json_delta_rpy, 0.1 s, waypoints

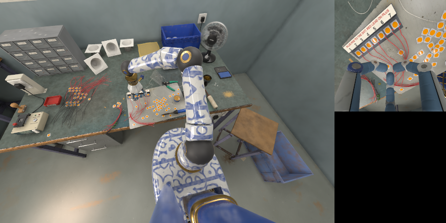R 515 231 836, 0 1 -100, -93 -38 -1, 14, tips 0 -15 132, 13 8 132, -13 7 133. Base. Camera 4 137 1481, 48 -11 -87, -22 -98 0

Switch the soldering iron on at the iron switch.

{"arm": {"position": {"x": -92.3, "y": -92.1, "z": 40.0}, "rotation": {"roll": -0.6, "pitch": 1.8, "yaw": -24.8}, "thumb": {"thumb_x": 0.0, "thumb_y": -0.1, "thumb_z": 0.0}, "index": {"index_x": 0.1, "index_y": -0.1, "index_z": 0.2}, "middle": {"middle_x": -0.7, "middle_y": 0.2, "middle_z": 0.4}}, "base": {"forward": 0.1, "left": 0.1, "turn_left": 0.0}}
